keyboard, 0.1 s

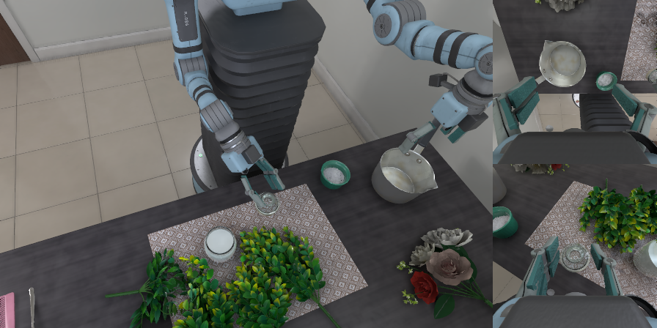R 97 679 353, 57 66 -50, -66 0 -75, 56. L 445 527 412, 0 100 0, -93 0 -36, 120. Camera 1511, 5 84 54, 100 -6 0

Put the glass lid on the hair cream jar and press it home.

R> f4 x4
